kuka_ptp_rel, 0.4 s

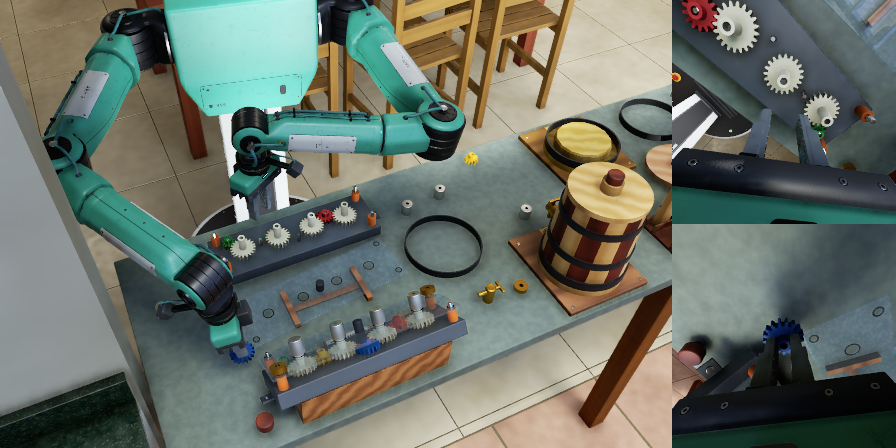R joints 88 21 -94 63 -82 78 -50, 744 -113 64, 0 18 -98, -100 0 0, 14. L joints 82 15 -83 112 84 -98 141, 446 -31 111, 1 0 -100, 71 -70 1, 29. Torso joints 584. Base. Camera 1423 -75 1092, -67 14 -73, 21 98 -1

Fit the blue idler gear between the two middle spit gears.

R: PTP_REL {A1 2.68, A2 11.17, A3 -0.52, A4 22.41, A5 -1.43, A6 -0.52, A7 11.97}
R: GRIP(0.1)
L: PTP_REL {A1 -2.22, A2 14.92, A3 0.91, A4 11.55, A5 0.04, A6 0.67, A7 -7.94}
SET_torso({t1 3.9})
